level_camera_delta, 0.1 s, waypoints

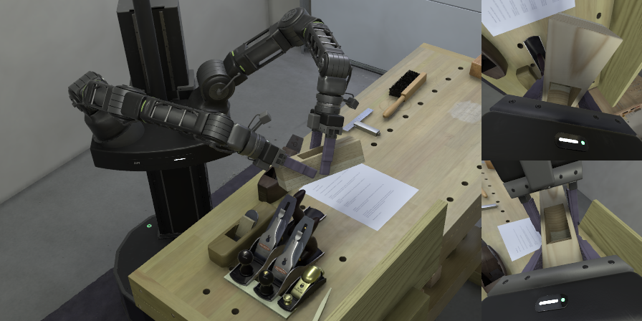R 79 1127 1341, 81 59 4, 33 -38 -86, 64. L 114 1131 1353, -20 87 -46, 33 -38 -86, 64. Camera 1349, -5 63 78, 100 8 0

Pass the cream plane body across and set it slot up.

R500500500500501499490 L500500502500500500534
